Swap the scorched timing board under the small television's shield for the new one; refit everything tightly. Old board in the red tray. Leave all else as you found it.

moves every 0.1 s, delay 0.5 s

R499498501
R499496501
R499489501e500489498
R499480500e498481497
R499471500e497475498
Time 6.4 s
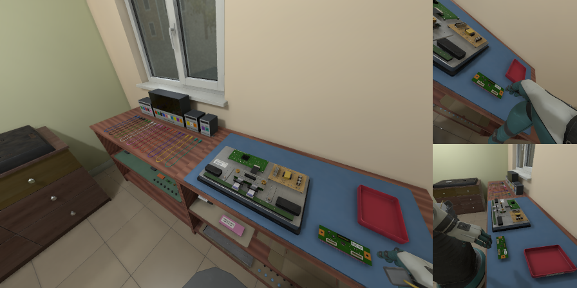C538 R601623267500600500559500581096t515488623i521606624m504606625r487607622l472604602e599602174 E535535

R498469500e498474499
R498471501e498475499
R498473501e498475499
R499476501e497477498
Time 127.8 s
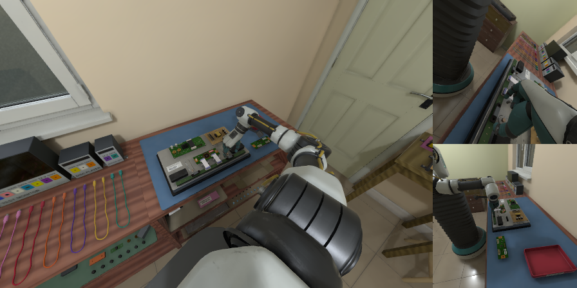C547 R521652377500600500414500449040t515509625i515585626m506543574r490540566l479539559e574588322 E454546

hold
hold
hold
hold
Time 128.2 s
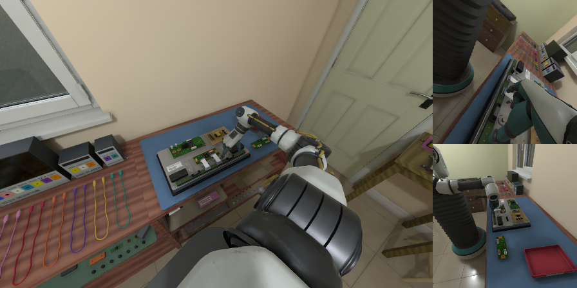C547 R521652377500600500414500449069t516490623i515605624m506543574r490540566l479539559e574588322 E454546

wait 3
R489499497t500515501i499485501
R477500494500501501500t500517500i499481496
R462501491499502501500t500515498i500483494
R454502489499503502500t500510492i501485484
R448503489499503502500t501512484i502489487
R448503489499504502500t501510486i501490491
R448502489499503502500t501512490i500498497
R452503489499503502500t500506497i500498499
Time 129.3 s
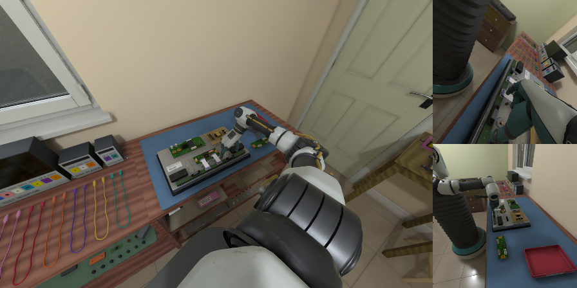C547 R518652376499600500414499449054t515499624i515592624m506543574r490540566l479539559e572591322 E454546

R465508491500502501500t500506500i501492498m500500499r500500499
R480513495t500501499i500496500m500501500r500500501
R493511497t500502498i500497499m500500499r499500500
Rt501513495i501490496m500500498r500500498l500501498
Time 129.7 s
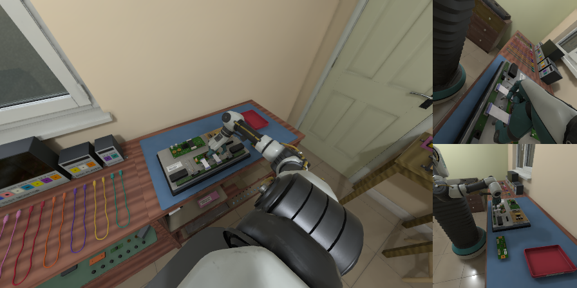C547 R499654373497600498412496453030t516514610i516575608m506543574r490540566l479539559e561602320 E454546

Rt500500499i500498500m500499500r500501500l500501500
R500498499t500499501i499503502m500500501r500500501l500500501
hold
Rt500498501
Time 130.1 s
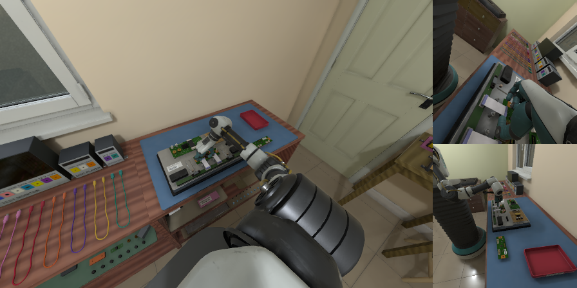C547 R485657370496600497410495456020t516521607i517569607m506544574r490540565l479539559e550611318 E454546

hold
R499501499
R499506499
R499510499
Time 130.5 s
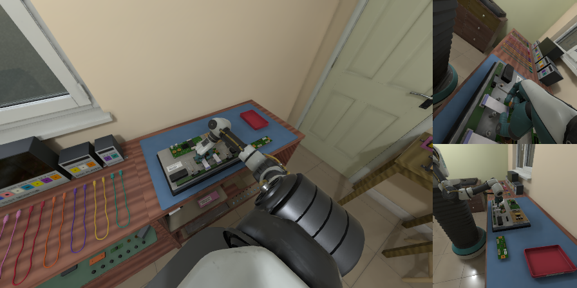C547 R485659370495600498410495456015t516525605i517567607m506543574r490541565l479539559e549612317 E454546

R499511499
R500510499
R500507499
R500505499
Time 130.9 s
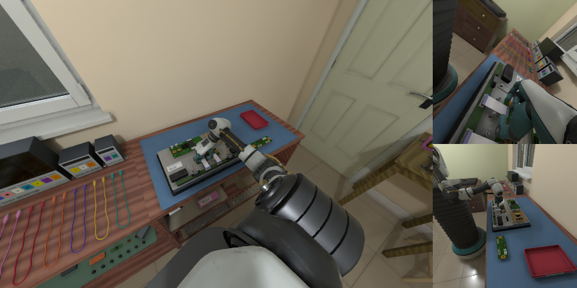C547 R485659370495600498410495456019t516523606i517571608m506544574r490540566l479539560e549612317 E454546

hold
hold
hold
hold
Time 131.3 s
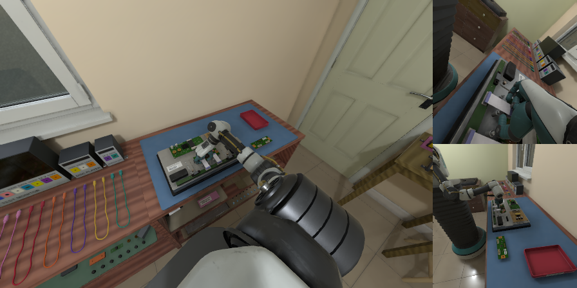C547 R485663370495600497410495456019t516523606i517571608m506544574r490540566l479539560e547613316 E454546

Rt501506500i501494500
Rt501512500i501488500
Ri502488500
Ri501495500
Rt500504500i500496500
Rt501502496i502490494m500500499r500500498l500500499
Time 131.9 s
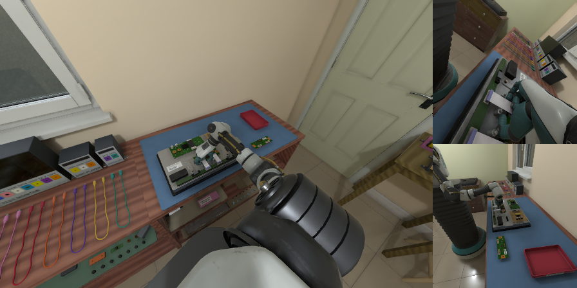C547 R485665370495600498410495456019t516523606i517571608m506544574r490540566l479539560e546614316 E454546

Rt502513490i504479487m500500497r500500497l501500497
Rt503521485i505477482
Rt502518489i503484489m500500497r500500497l501501497
Rt502512494i502492495m500500497r500500497l501500497
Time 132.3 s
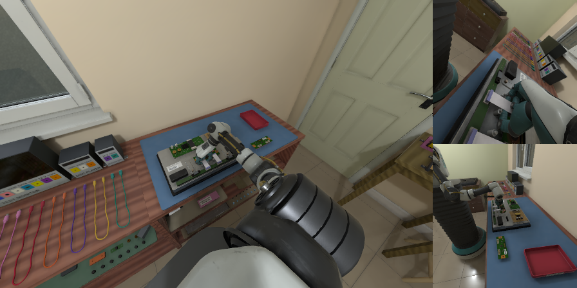C547 R485665370495600498410495456003t517534607i518560608m506544574r490540566l479539560e546614316 E454546

R500498498t499498503i498508504m500500502r500500502l500500502
Rm500500502r500501503l500500502
Rl500499502
Rm500500502r500500502l500500502
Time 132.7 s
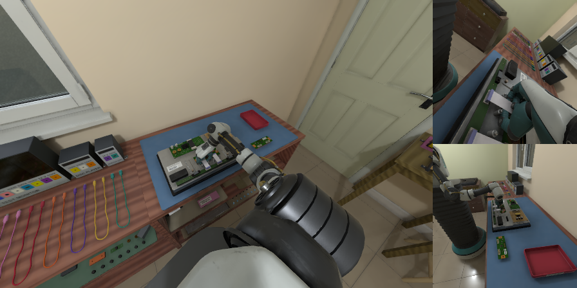C547 R484665370495600498410495456000t518538603i520550604m506544571r490540564l479539557e546614316 E454546

Rt500499501
Rm500500502
hold
hold
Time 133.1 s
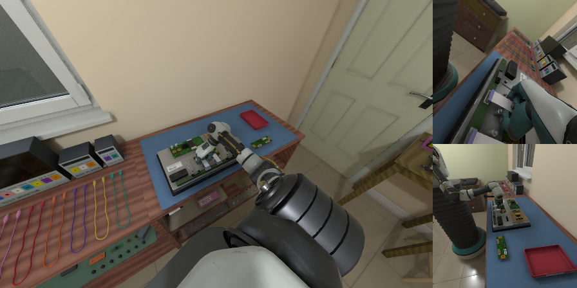C547 R484665370495600498410495456000t518539605i519554607m506544572r490540564l479539558e546614316 E454546

R500496499
R500494499
R500492499
R500491499
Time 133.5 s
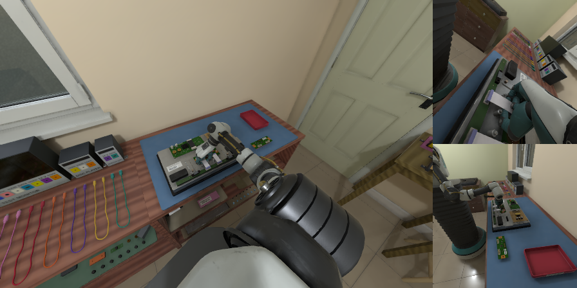C547 R485665370495600498410495456000t517537606i518558608m506544574r490540566l479539559e546614316 E454546

R500490499
R500489499
R500488499
R500486499
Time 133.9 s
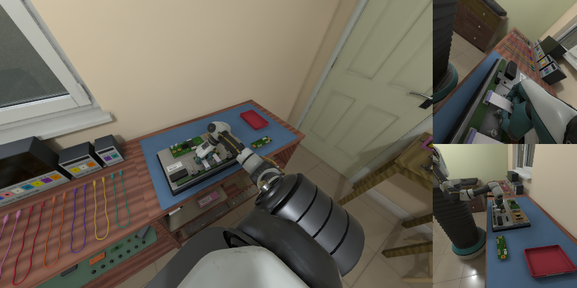C547 R485664370495600498410495456000t517536607i518558608m506544574r490540566l479539559e546614316 E454546

R500488498
hold
hold
hold
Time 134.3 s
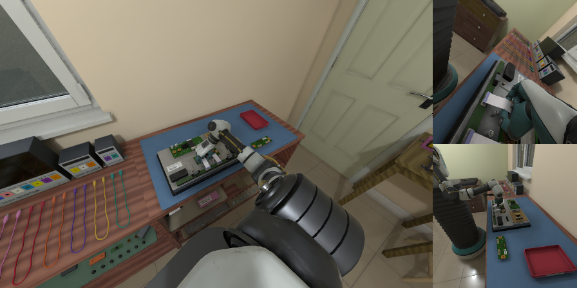C547 R485661370495600498410495456000t517536607i518558608m506544574r490540566l479539559e548613317 E454546

hold
hold
hold
R493492501
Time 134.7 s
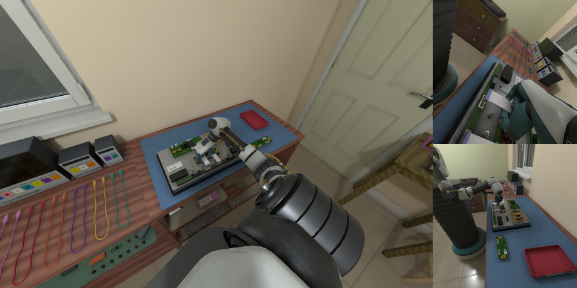C547 R485657370495600498410495456000t517536607i518558608m506544574r490540566l479539559e549612317 E454546

R484487502
R469488504501499499500
R458495505501498498500
R451499506501497498500
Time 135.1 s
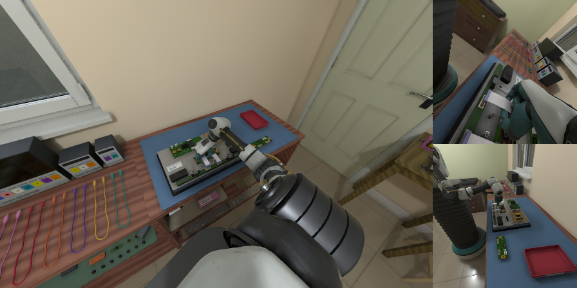C547 R485658370495600498410495456000t517536607i518558608m506544574r490540566l479539559e549612317 E454546

R450499507501497498500
R451499507501497498500
R453499507502498498500
R455501507502498499500
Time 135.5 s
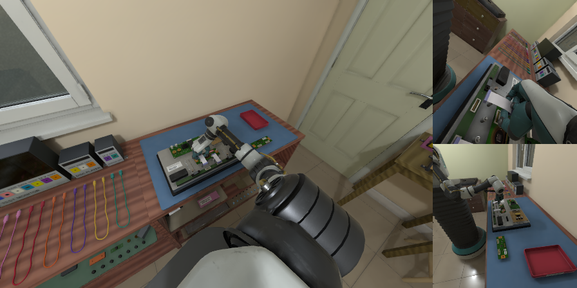C547 R479655371496600498411495456000t517536607i518558608m506544574r490540566l479539559e543613319 E454546

R460504506502498499500
R474512503
R487520500
R498520498
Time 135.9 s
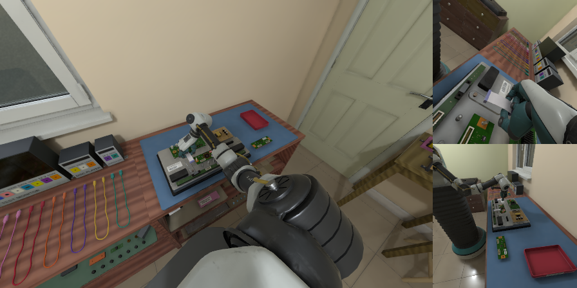C547 R461655374498600498412498452000t517536607i518558608m506544574r490540566l479539560e519612320 E454546

R501515498
R501510499
R500508499
hold
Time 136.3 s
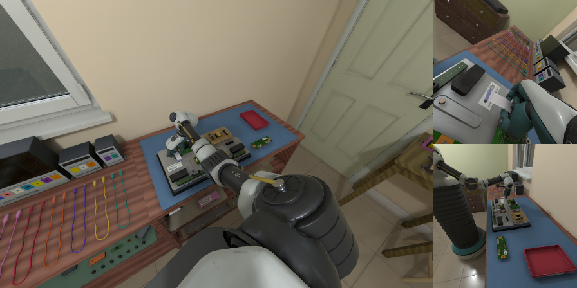C547 R446657377500600500414500450000t517536607i518558608m506544574r490540566l479539560e501604322 E454546

R501502498
hold
Rm500500502
hold
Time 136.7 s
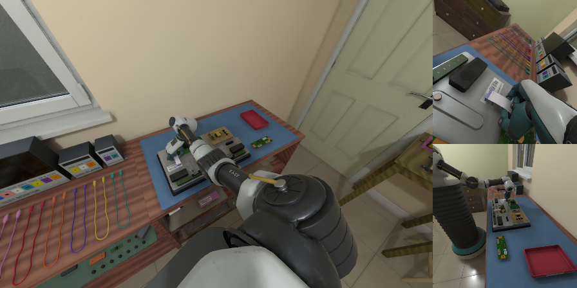C547 R445665377500600500413500450000t517536607i518558608m506544574r490540566l479539560e499603322 E454546

Rm499500503
hold
hold
hold
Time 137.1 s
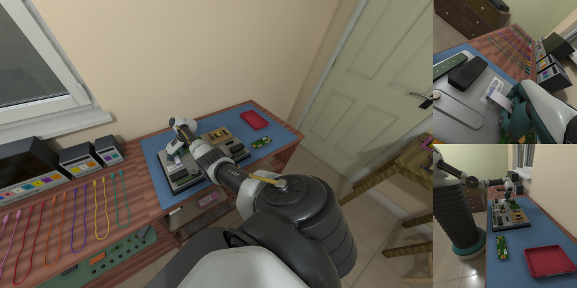C546 R445665377499600500414500450000t517536607i518558608m506544573r490540566l479539560e498603323 E454546

hold
Rt500491500i499508500m500501503
Rt499486500i498514500
hold
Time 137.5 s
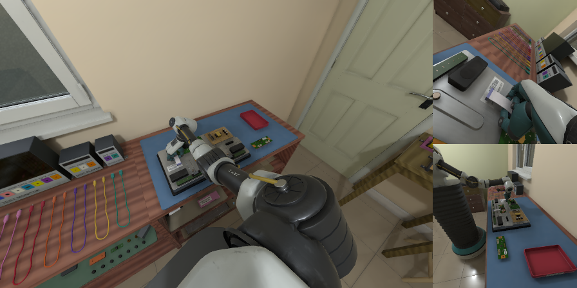C546 R445665378499600500414500450000t517536607i518558608m506543573r490540566l479539560e498603323 E454546

hold
Rm500500503
hold
R500500498
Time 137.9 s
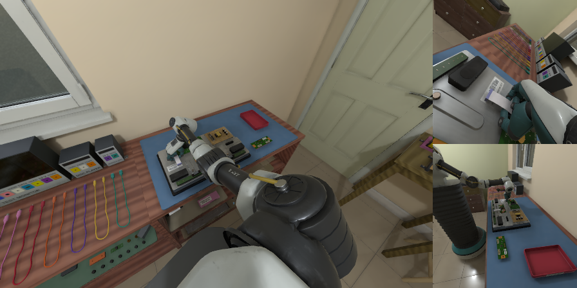C546 R445665378499600500414500450001t517535607i518559608m506543573r490540566l479539560e498603323 E454546

R500495498m501501503
R501488498
R504481497
R507477497m500500499
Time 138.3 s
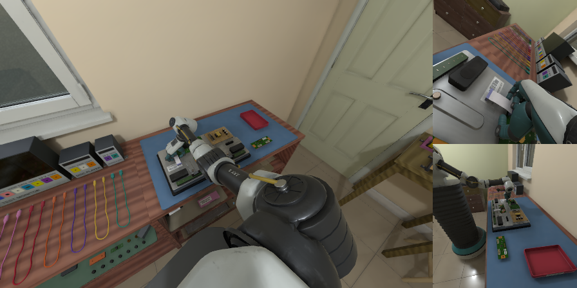C546 R445665378499600500414500450020t516523607i517572608m506543574r490540566l479539560e498603323 E454546

R510477496m499500498
R509480496
R506487496
R502494498
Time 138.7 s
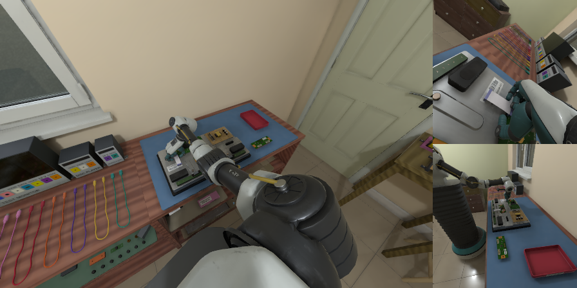C547 R445664377500600500414500450020t516522607i517572608m507544576r490540566l479539560e499603322 E454546

hold
hold
R512498499i500499500
R526498500
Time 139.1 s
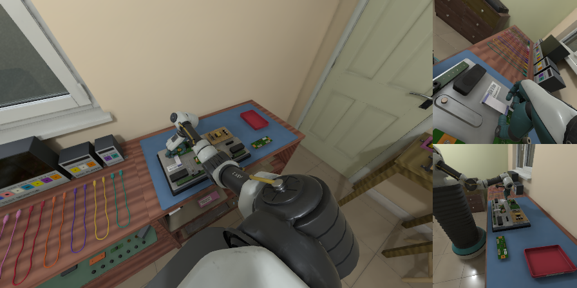C547 R448656376500600500413500450020t516522607i517572608m506544575r490540566l479539560e504607321 E454546

R543499502
R551498502
R556498502
R556498502
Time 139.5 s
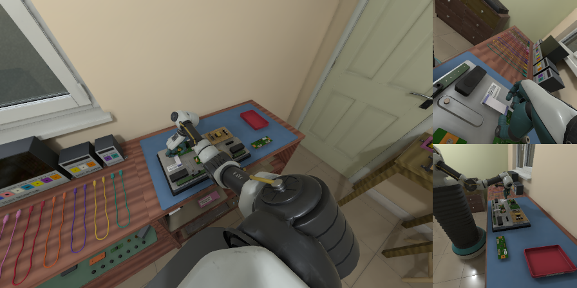C547 R449655376500600500413500450020t516522607i517572608m506544575r490540566l479539560e504607321 E454546

R556499502
R556499502
R555498502
R552499502
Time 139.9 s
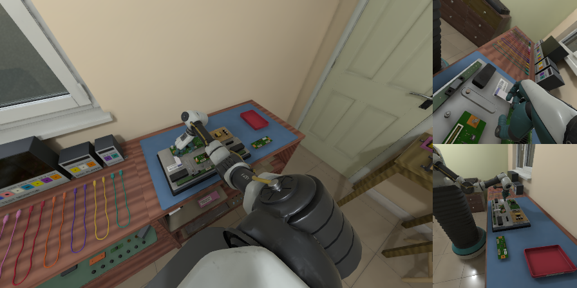C547 R462655377500600500413500450020t516522607i517571608m506544575r490540566l479539560e517611322 E454546

R538505501
R522511500
R509510500
hold
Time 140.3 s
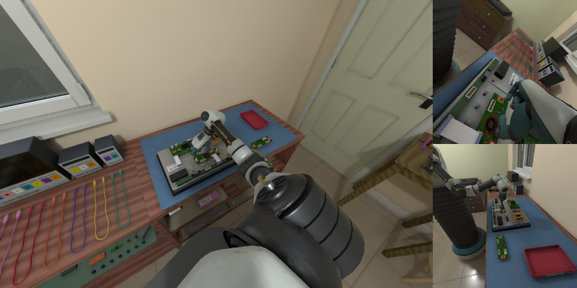C547 R484655378500600500413500450020t516522607i517571608m506544575r490540566l479539560e538610322 E454546

hold
hold
hold
R500504498
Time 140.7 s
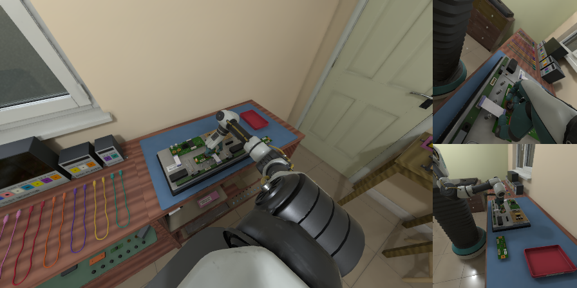C547 R499657379500600500413500450020t516522607i517571608m506544575r490540566l479539560e551606322 E454546

R499509498
R499512498
R499510499
R500508499
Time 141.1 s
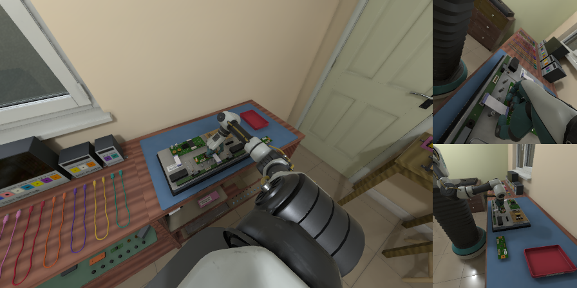C547 R500659379500600500413500450020t516522607i517571608m506544575r490540566l479539560e552606322 E454546

R500506499
hold
hold
hold
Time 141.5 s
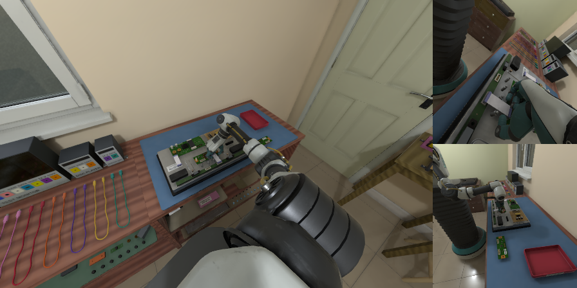C547 R500662379500600500413500450020t516522607i517571608m506544575r490540566l479539560e550607322 E454546

R500499498t501506500i501494500
Rt501512500i501488500
Ri502488500
Ri501494500
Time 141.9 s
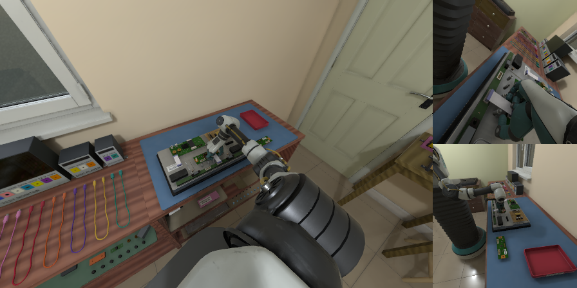C547 R500665379500600500413500450020t516522607i517571608m506544575r490540566l479539560e549608321 E454546

Rt500501500i500499499
Rt500500497i501493496m500500498r500500499l500500499
Rt501511492i503483490m500500497r500500497l500500497
Rt503522486i505476484l501500497
Rt503521488i504482488m500500497r500500497
